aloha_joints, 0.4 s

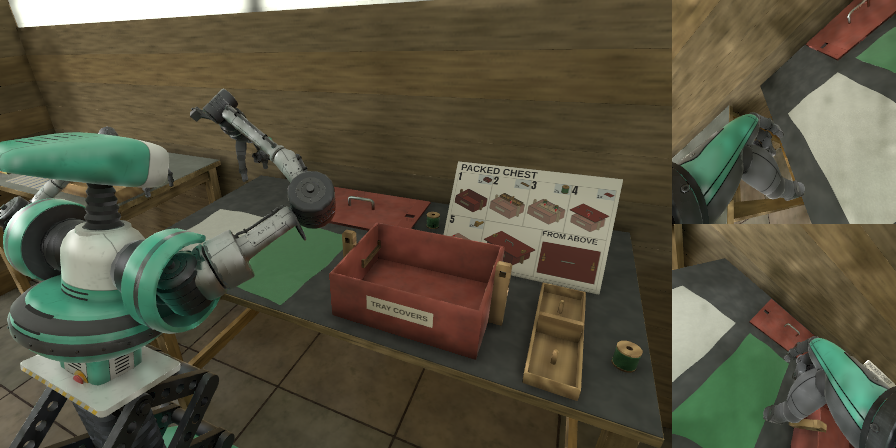R joints 125 37 -68 107 81 -105 65, 493 -80 1116, 0 0 -100, 100 2 0, 53, tips 15 0 124, 16 93 125, 6 44 74, -10 40 66, -21 39 60. L joints 57 78 -12 118 77 -89 28, 497 348 998, 0 0 -100, -100 4 0, 53, tips 15 0 124, 16 -93 125, 6 -44 75, -10 -40 66, -21 -40 59. Torso joints 147. Base. Camera -332 -797 1499, 77 44 -47, 47 -88 -6
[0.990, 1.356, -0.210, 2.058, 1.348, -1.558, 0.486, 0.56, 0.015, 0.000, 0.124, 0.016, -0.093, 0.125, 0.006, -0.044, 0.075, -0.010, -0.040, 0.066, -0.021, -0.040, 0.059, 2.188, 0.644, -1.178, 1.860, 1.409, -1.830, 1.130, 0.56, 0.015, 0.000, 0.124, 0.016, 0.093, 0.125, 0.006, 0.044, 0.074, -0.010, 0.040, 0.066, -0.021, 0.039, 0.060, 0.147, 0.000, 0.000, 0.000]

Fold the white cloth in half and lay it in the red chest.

[0.815, 1.295, -0.295, 2.051, 1.206, -1.336, 0.441, 0.31, 0.016, -0.021, 0.124, 0.016, -0.071, 0.125, 0.006, -0.044, 0.073, -0.010, -0.041, 0.065, -0.021, -0.040, 0.058, 2.091, 0.549, -1.298, 1.903, 1.291, -1.692, 1.231, 0.31, 0.016, 0.020, 0.124, 0.016, 0.071, 0.125, 0.006, 0.044, 0.073, -0.010, 0.040, 0.065, -0.021, 0.039, 0.058, 0.146, 0.000, 0.000, 0.000]
